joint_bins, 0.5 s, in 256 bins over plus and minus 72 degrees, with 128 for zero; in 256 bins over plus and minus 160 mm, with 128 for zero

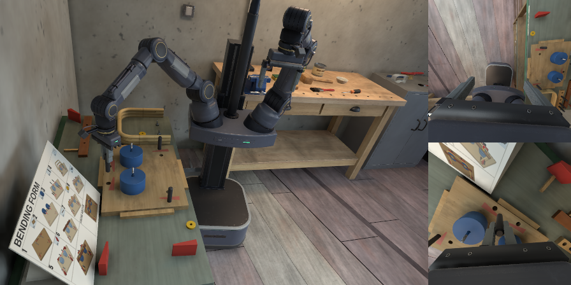R joints 44 37 6 70 -22 62 9, 442 -567 882, -1 0 -100, -64 -77 0, 17. L joints -41 35 -3 42 -15 115 33, 446 21 1258, 0 0 -100, 0 -100 0, 110. Torso joints 497. Base. Camera 1370 -349 1601, -83 17 -54, 9 98 16

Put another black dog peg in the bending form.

128 136 130 125 124 124 132 0 128 128 128 127 128 128 128 255 127 128 128 128
